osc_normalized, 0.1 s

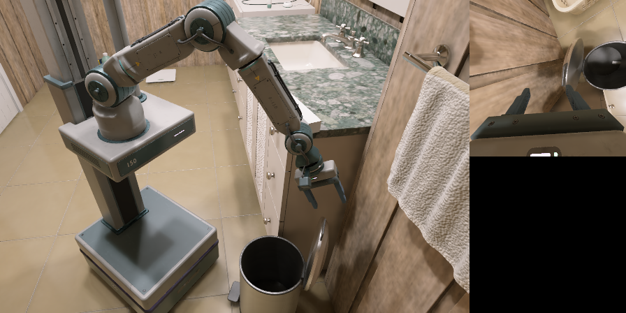R 698 209 721, 47 14 -87, -79 -37 -49, 72. Camera 875 -446 1386, -49 61 -62, 79 61 -1

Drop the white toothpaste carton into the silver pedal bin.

[-0.015, 0.012, 0.142, -0.043, 0.048, 0.050, -0.32]
